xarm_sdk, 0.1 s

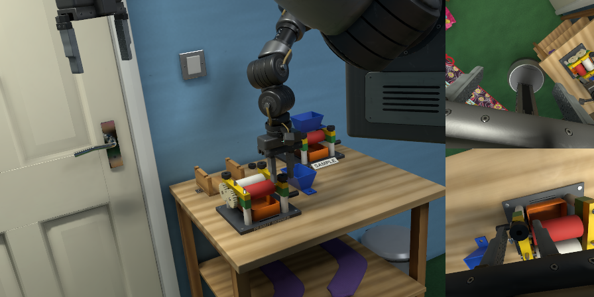R 426 -198 121, 0 0 -100, 57 82 0, 41. L 556 226 518, 0 0 -100, 0 -100 0, 110. Base. Camera -55 778 611, 53 -78 -34, -84 -52 -12
right.set_servo_cartesian([425.9, -198.1, 121.4, 179.8, 0.2, 145.3])
right.set_gripper_position(317)
left.set_servo_cartesian([555.6, 225.5, 518.1, 180.0, 0.0, 0.0])
left.set_gripper_position(850)
base.move(0.0, 0.0, 0.0)

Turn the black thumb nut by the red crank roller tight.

right.set_servo_cartesian([425.2, -198.3, 121.4, 179.8, 0.1, 159.0])
left.set_servo_cartesian([555.6, 225.4, 518.0, 180.0, 0.0, 0.0])
